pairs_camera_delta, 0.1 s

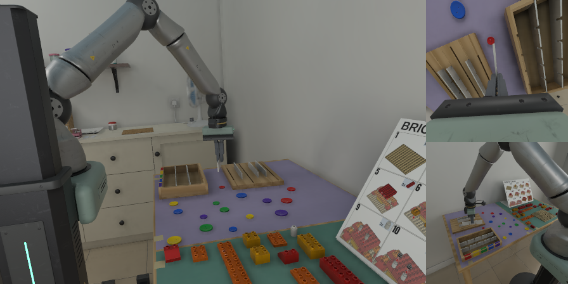R 26 60 1075, 6 98 21, -99 3 14, 2. Base. Camera 369, -6 -98 -21

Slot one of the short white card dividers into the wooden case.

position x=-15 y=+3 z=-9 rotation rx=+0.1 ry=+8.8 rz=+2.1 grip=-2 | base forward=+0 left=+0 turn_left=+0.0
